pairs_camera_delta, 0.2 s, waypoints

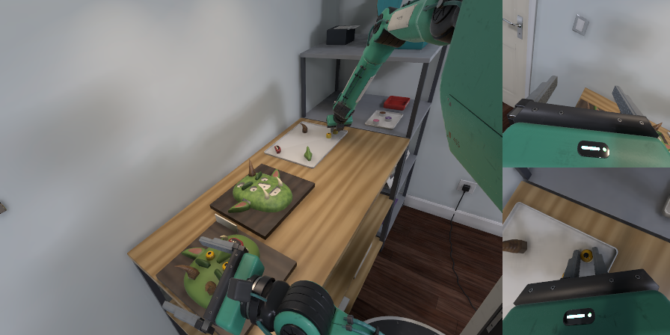R 430 -194 1342, 13 30 94, 99 -8 -11, 24. L -108 186 466, -88 -10 47, 38 -73 56, 110. Base. Camera 688, -13 -81 -57

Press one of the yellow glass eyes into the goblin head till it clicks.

R: position x=-4 y=-10 z=-9 rotation rx=-0.1 ry=-0.2 rz=-0.2 grip=-24 | L: position x=+0 y=+0 z=+0 rotation rx=-0.1 ry=+0.0 rz=+0.0 | base forward=+0 left=+0 turn_left=+0.0
